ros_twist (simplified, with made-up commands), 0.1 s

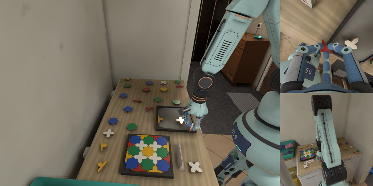R 314 -17 67, 0 0 -100, 4 -100 0, 15, tips 0 -17 147, 11 6 146, -14 8 146. Base. Camera 513 549 591, 8 -85 -52, -100 -8 -1

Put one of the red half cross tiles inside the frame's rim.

twist: {linear: {x: 0.051, y: -0.195, z: -0.007}, angular: {x: 0.06, y: -0.02, z: -1.25}}
gripper: {position: 0.000}
thumb: {thumb_x: 0.000, thumb_y: 0.000, thumb_z: 0.000}
index: {index_x: 0.000, index_y: 0.000, index_z: 0.000}
middle: {middle_x: 0.000, middle_y: 0.000, middle_z: 0.000}
cmd_vel: {linear: {x: 0.000, y: 0.000}, angular: {z: 0.00}}
